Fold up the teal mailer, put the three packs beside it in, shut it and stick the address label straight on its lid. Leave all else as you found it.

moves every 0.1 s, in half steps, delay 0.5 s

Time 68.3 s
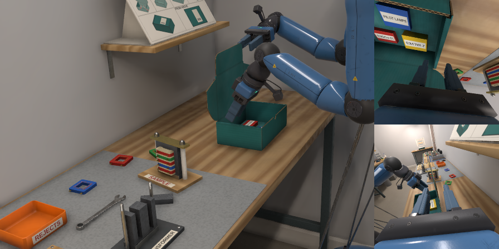C521 R545583640440521423421500562034e633591629 L528626582457587525450500414040e603596509

R475498509 L473498510 B486497501
R473500510 L473500510 B485496501
R471502511 L470498512 B484496501
R471498511 L471498511 B485496501
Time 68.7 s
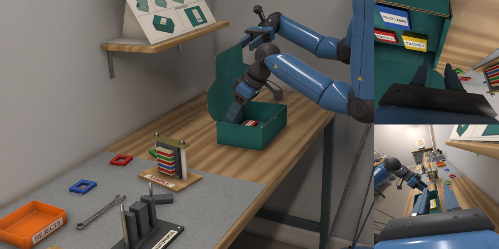C521 R545583640439521423421500562034e635590630 L528627582457587525449500414040e605596510

R473498510 L473498510 B485496501
R473500510 L473500510 B485496501
R475500509500502500500 L473500510 B486497501
R477500509 L475498509 B487497501
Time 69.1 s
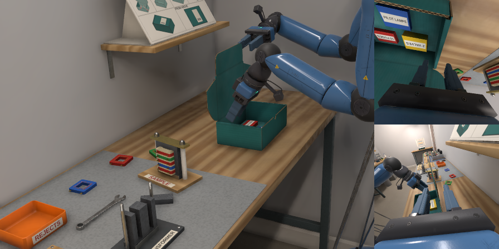C521 R545583640440521423421500562034e637588631 L529627582457587525449500414040e608596512

R477500509 L476498508 B488497501
R479498508 L479500508500502500500 B489497501
R483500506 L484500508 B490498501
R487500506 L486500504 B492498501
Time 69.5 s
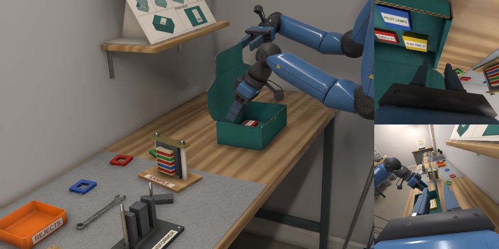C521 R546583640440521423421500562034e638585632 L529627582457586525450500414040e610596514

R490500504 L488498503 B494498501
R492500502 L490500504 B496499500
R494500501
hold
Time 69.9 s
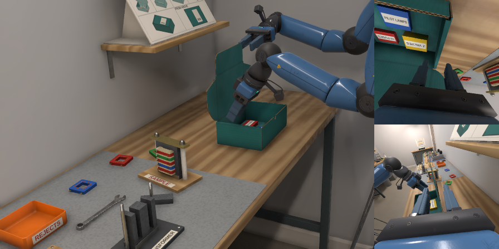C521 R546583640440521423421500562034e640582632 L529626582457587525449500414040e612595515

hold
hold
hold
hold
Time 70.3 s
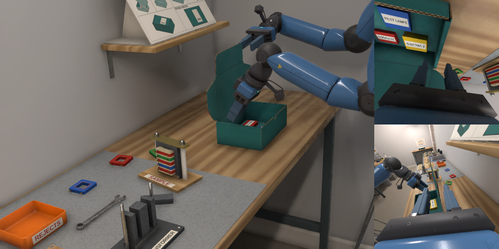C521 R546583640440521423421500562034e641581633 L529626582457586525449500414040e613595516

R490502480500492500500 L500536500
R479508461500484500500 L500576500500498500490
R473510456499482498500 L499592498
R475508459499484498466 L499582498500500500460
